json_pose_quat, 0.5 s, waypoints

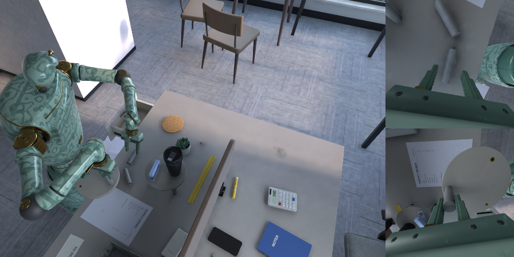R 419 -323 982, 0 0 -100, -95 31 0, 25. L 465 -70 803, -12 -31 -94, -94 34 0, 53. Base. Camera 806 -911 2053, 0 62 -78, 100 -1 -1
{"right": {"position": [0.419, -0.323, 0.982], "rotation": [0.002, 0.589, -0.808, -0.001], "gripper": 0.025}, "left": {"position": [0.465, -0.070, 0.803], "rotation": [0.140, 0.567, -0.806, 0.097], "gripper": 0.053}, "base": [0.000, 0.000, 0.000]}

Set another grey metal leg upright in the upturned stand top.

{"right": {"position": [0.418, -0.323, 0.983], "rotation": [0.004, 0.589, -0.808, -0.005], "gripper": 0.015}, "left": {"position": [0.456, -0.086, 0.755], "rotation": [0.141, 0.558, -0.812, 0.095]}}
